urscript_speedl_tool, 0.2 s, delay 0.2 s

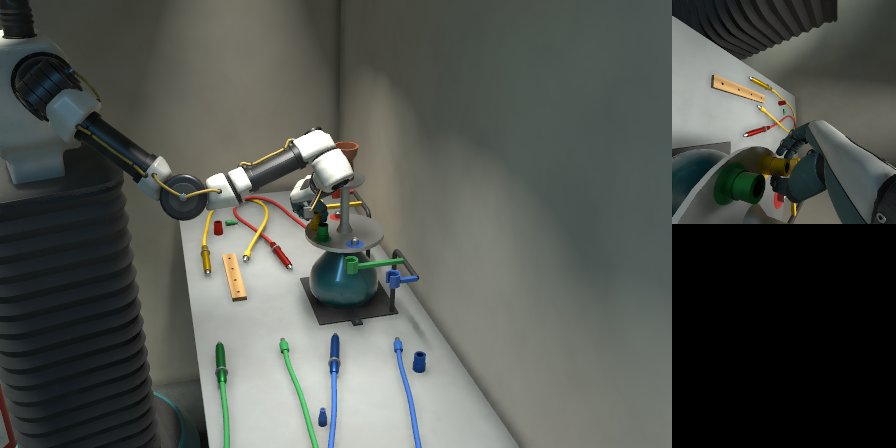R -44 702 1465, 28 84 47, -86 0 51, 27, tips 15 25 124, 24 68 125, 6 68 125, -10 40 66, -21 39 60. Base. Camera 922, 0 44 90, 100 -1 0

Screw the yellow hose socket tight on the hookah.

speedl(in_tool([0.003, 0.000, -0.001, -0.02, -0.01, -0.01]), a=5)
rq_move(184)
set_thumb([0.000, 0.000, 0.000])
set_index([0.000, 0.000, 0.000])
set_middle([0.000, 0.000, 0.000])
set_ring([0.000, 0.000, 0.000])
set_little([0.000, 0.000, 0.000])
set_base([0.000, 0.000, 0.00])
